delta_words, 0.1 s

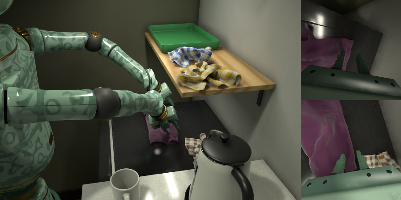R 86 641 893, 43 84 33, 89 -45 -3, 34. L 81 636 1083, 51 83 22, 84 -54 11, 34. Base. Camera 679, -1 48 87, 100 1 0

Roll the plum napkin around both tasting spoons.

R left 12 up 22 near 3 tipaway 0 open 4 L left 14 up 21 near 3 tipaway 0 open 4 B500500500
